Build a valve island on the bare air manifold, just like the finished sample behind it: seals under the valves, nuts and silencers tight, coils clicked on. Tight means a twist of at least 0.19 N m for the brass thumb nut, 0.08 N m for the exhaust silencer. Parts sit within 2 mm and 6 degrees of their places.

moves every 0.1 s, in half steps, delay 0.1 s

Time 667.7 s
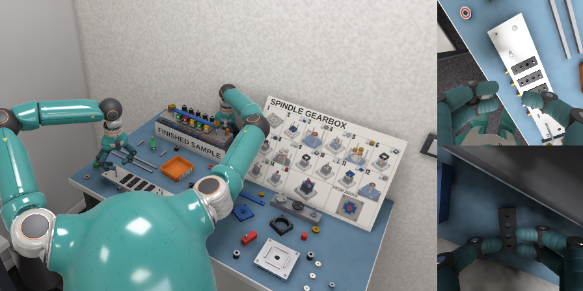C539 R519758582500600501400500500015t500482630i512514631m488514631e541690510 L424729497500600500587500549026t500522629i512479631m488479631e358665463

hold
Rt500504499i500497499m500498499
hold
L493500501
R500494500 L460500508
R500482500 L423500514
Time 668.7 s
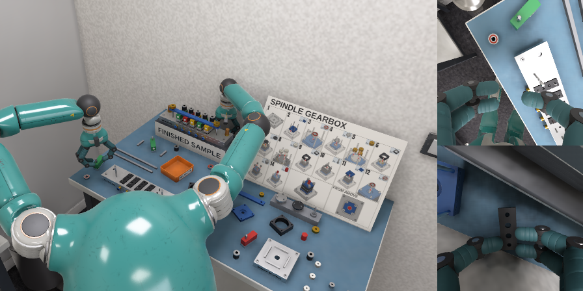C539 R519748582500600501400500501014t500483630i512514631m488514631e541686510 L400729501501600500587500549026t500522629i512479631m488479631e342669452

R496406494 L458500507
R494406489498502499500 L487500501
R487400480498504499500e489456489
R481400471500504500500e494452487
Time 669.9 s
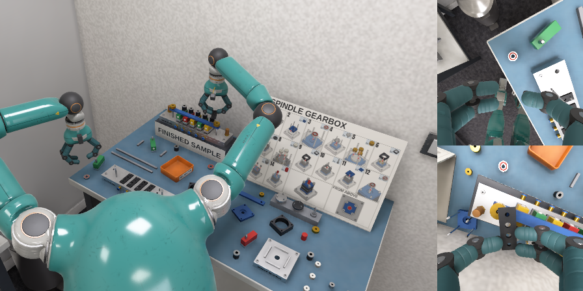C539 R502712556500600501401500515014t500483630i512514631m488514631e550671499 L392729502500600500587500549026t500522629i512479631m488479631e339669450

R431522393497520501500
R432530395497518501500
R430534396497518501500
R430534394497518501500
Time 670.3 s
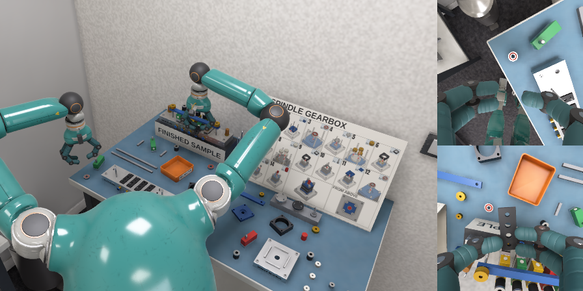C539 R489716536501600501404500528014t500483630i512514631m488514631e552670496 L392729503500600500587500549026t500522629i512479631m488479631e339669450

R428534394497518501500e479486509
R428534394497518501500e466480514
R430536396497518501500e455480521
R431536397497516501500e445480525
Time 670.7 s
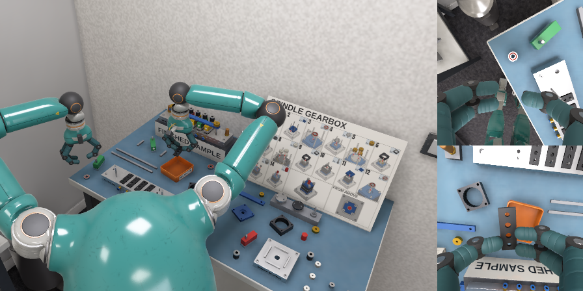C539 R472724510501600501409500542014t500483630i512514631m488514631e545666500 L392729503500600500587500549026t500522629i512479631m488479631e339669450

R440532409499514502500e439480523
R449534423499514502500e440484521
R466546452e453498520
R482560475497504501500e468512520
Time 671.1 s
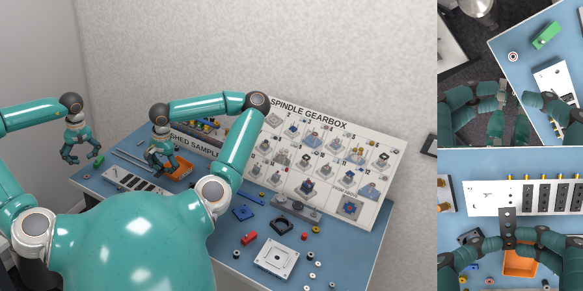C539 R461730493501600501414500550014t500483630i512514631m488514631e535663503 L392729503500600500587500549026t500522629i512479631m488479631e339669450

R493568491
R497564497
R498538499
R500514500
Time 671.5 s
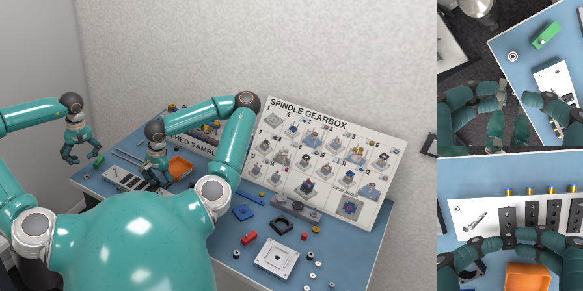C539 R459745489500600499415501552014t500483630i512514631m488514631e529667508 L392729503500600500587500549026t500522629i512479631m488479631e339669450

hold
hold
hold
R498504499
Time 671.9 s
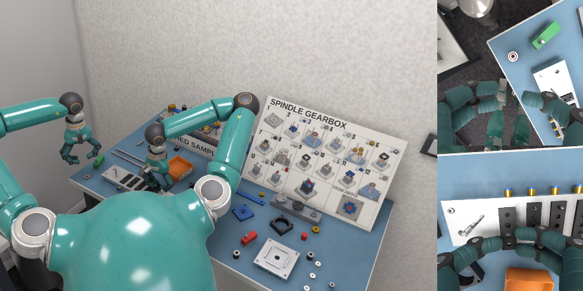C539 R459745489500600499414500552014t500483630i512514631m488514631e529668508 L392729503500600500587500549026t500522629i512479631m488479631e339669450

R497510501
R497512501
R499510502
R500510500
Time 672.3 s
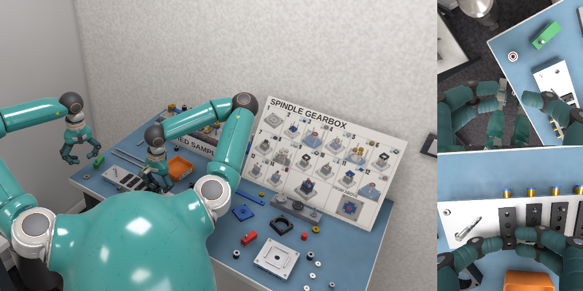C539 R458748490500600500414500552014t500483630i512514631m488514631e528669509 L392729503500600500587500549026t500522629i512479631m488479631e339669450

R501510498
R500510500
R500510500t500505498i500495498m500496498
R500510500
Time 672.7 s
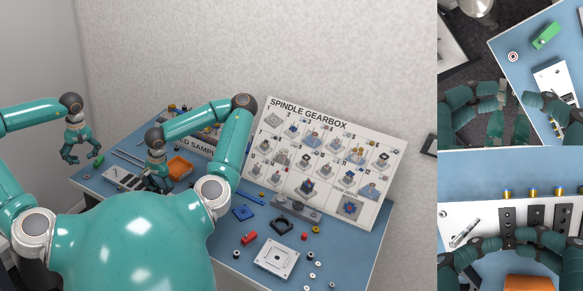C539 R458749490500600499414500552014t500483630i512514631m488514631e528669509 L392729503500600500587500549026t500522629i512479631m488479631e339669450

R500500500
hold
hold
hold
hold
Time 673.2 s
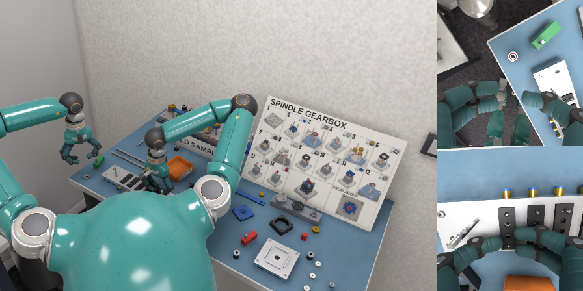C539 R458750490500600500414500552014t500482630i512513631m488513631e528670510 L392729503500600500587500549026t500522629i512479631m488479631e339669450

hold
Ri500496498m500497499
Rt500502499i500498499m500499500
Rt500499500i500501500m500501500
Rt500498500i500502500m500502500
Rt500496500i500504500m500504500
Rt500495500i500505500m500505500
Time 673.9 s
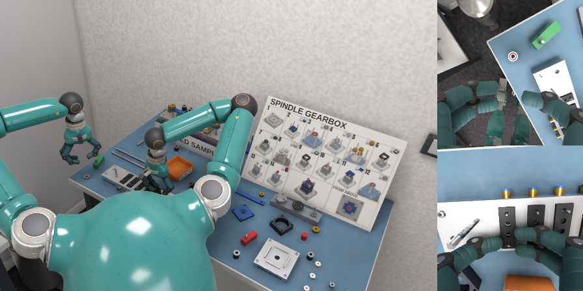C539 R458750490500600500414500552016t500481630i512514631m488514630e528670510 L392729503500600500587500549026t500522629i512479631m488479631e339669450

Ri500507500m500507500
Rm500507500
Rt500500499i500503500m500507501
hold
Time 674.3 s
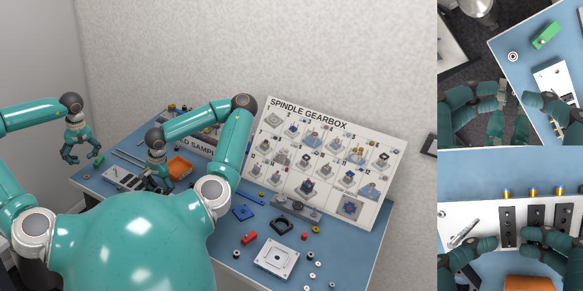C539 R458750490500600500415500552026t500477630i512521631m488520630e528670509 L392729503500600500587500549026t500522629i512479631m488479631e339669450

R500500500m500504501
R500476500
R498444499500500500500
R500422500m500499500
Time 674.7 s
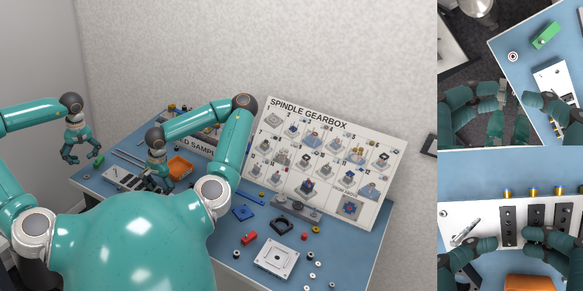C539 R458746490500600500415500552028t500477629i512521631m488524631e529667508 L392729503500600500587500549026t500522629i512479631m488479631e339669450

R503418503m500498500
R507432520m500497500
R513456542
R520478573e532506489
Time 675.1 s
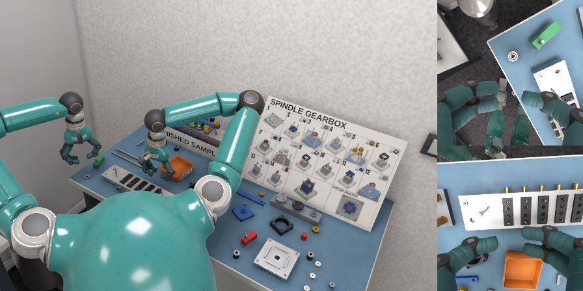C539 R459730493500600500415500552027t500477629i512521631m488522631e534664504 L392729502500600500587500549026t500522629i512479631m488479631e339669450

R530494598e535516493
R536500616e532522496
R537502618e522522500
R531502605e512518503
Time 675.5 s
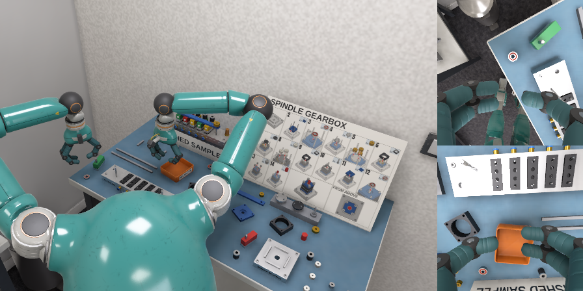C539 R465729511500600499415500552026t500477629i512521631m488521631e540667503 L392729503500600500587500549026t500522629i512479631m488479631e339669450

R524502581
R515502549
R505500519
hold
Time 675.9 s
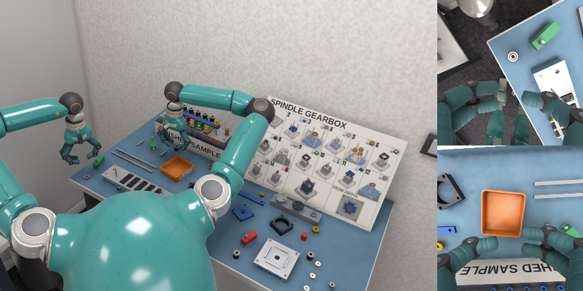C539 R470729529500600499415500552026t500477629i512521631m488521631e541670504 L392729503500600500587500549026t500522629i512479631m488479631e339669450

hold
hold
hold
Rt500500501m500501501
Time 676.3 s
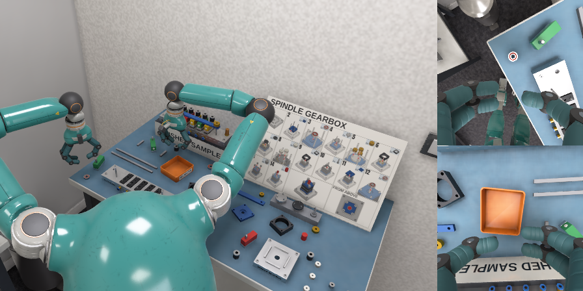C539 R470729529500600500415500552026t500477629i512521631m488521631e541670504 L392729503500600500587500549026t500522629i512479631m488479631e339669450

Rt500492508i500508507m500508507
Rt500475517i500526516m500526516
Rt500460516i500540516m500540516
Rt500458508i500543508m500543508
hold
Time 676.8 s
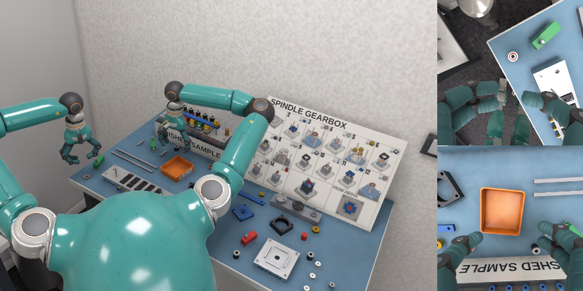C539 R470729529500600500415500552103t500439648i512560649m488560649e541670504 L392729503500600500587500549026t500522629i512479631m488479631e339669450

Rt500486498i500514498m500514498
hold
Rt500498499
R506494502500508500500t500505500i500495500m500495500
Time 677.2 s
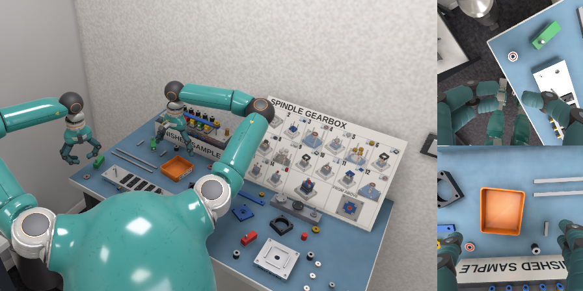C539 R470729529500600500415500552126t500426646i512573647m488574647e541670504 L392729503500600500587500549026t500522629i512479631m488479631e339669450

R523478513499528502500t500511500i500489500m500488500
R539462526497550503500t500511500i500489500
R550450535496566505500t500509499i500490499m500490499
R555442541496574505500t500507499i500490499m500490499
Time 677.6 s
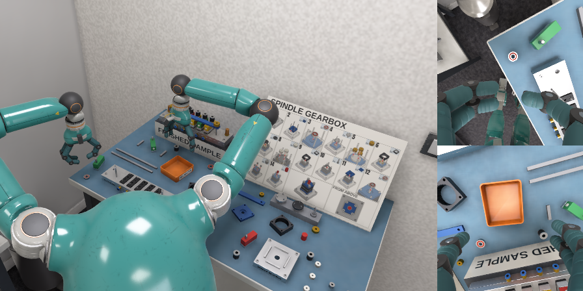C539 R476723533498600498431500572108t500436646i512562647m488562647e544670502 L392729503500600500587500549026t500522629i512479631m488479631e339669450

R553440545496578505500t500506499i500490499m500489499e519486480
R549446550498578506500t500506500i500489500m500488500e511484483
R546454553499576504500t500507500i500488500m500489500
R542464556500576504500t500508500i500494500m500494500
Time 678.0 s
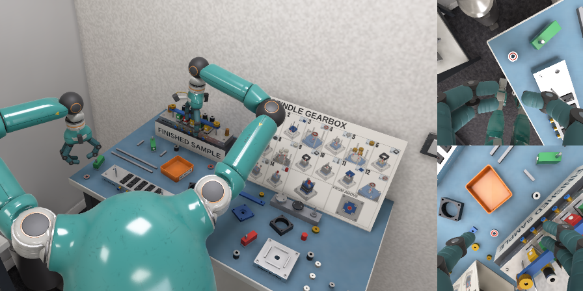C539 R488710545493600499490500599085t500445646i512548647m488547646e548667498 L392729502500600500587500549026t500522629i512479631m488479631e339669450

R534480555500572504500t500508500i500495500m500495500
R527492556500570504500t500508500
R521498560502572505500t500501500i500494500m500495500
R516500567504576506500t500497500i500499500m500499500e481494510
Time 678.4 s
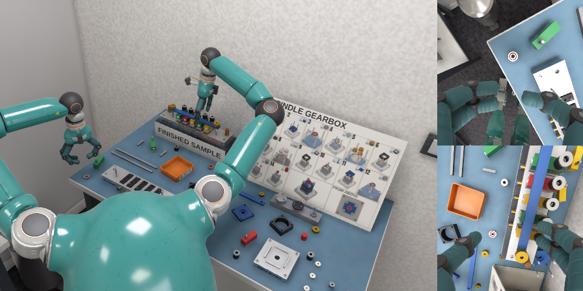C539 R495707558490599504543500590072t500454646i512542647m488542646e547667499 L392729503500600500587500549026t500522629i512479631m488479631e339669450

R509500568503578503500t500503500e471492514
R503500568503578503500t500512500i500493500m500493500e462492519
R496502569506578502500t500501500i500501500m500501500
R491502570506578502500t500501500
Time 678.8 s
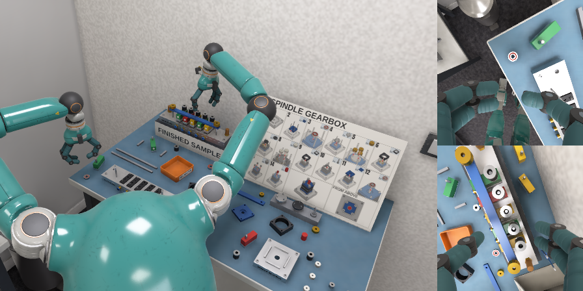C539 R496707573492599512586500551063t500459646i512539647m488539646e539666503 L392729503500600500587500549026t500522629i512479631m488479631e339669450

R487500566506574502500t500497500
R485504559506566500500
R487510544504552500500
R488526534504542500500
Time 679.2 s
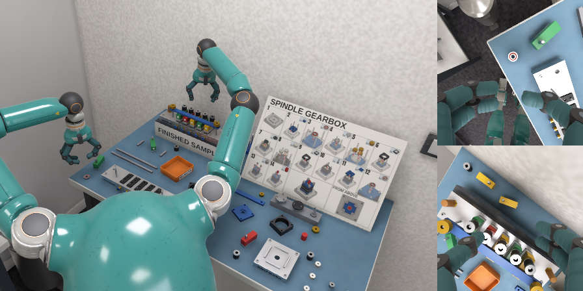C539 R493708585499598518600500505069t500456646i512542647m488542646e526667509 L392729503500600500587500549026t500522629i512479631m488479631e339669450

R487556532504538500500e472516517
R485584533503536499500e474530517
R486598529503532499500e483538517
R492598520502524501500e491536516
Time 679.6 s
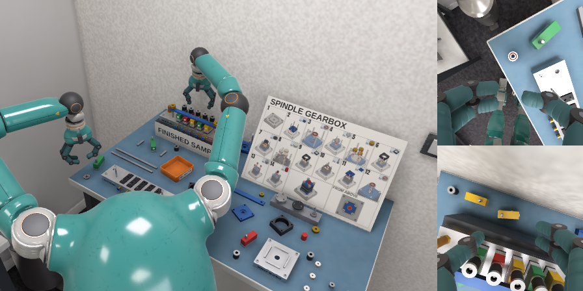C539 R490722591504598519598500480069t500456646i512542647m488542646e521670512 L392729503500600500587500549026t500522629i512479631m488479631e339669450

R496582509
R499562502502502501500
R500532500
hold
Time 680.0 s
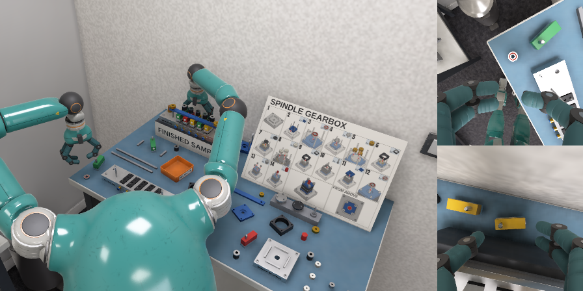C539 R490738593505598520596500473069t500456646i512542647m488542646e520677514 L392729503500600500587500549026t500522629i512479631m488479631e339669450

hold
R500500500
R499502502
R500508504
R500510504
R500510504
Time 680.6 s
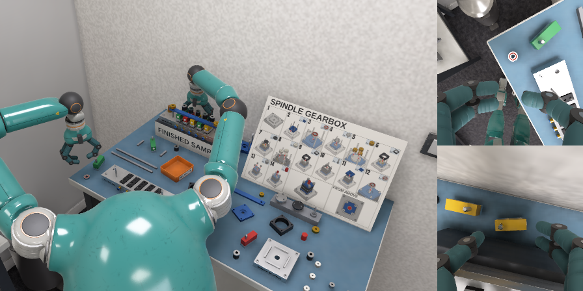C539 R490739594505598520596501473069t500456646i512542647m488542646e521678514 L392729503500600500587500549026t500522629i512479631m488479631e339669450

R500510504
R501510507
R501510507501498498500
R500510504
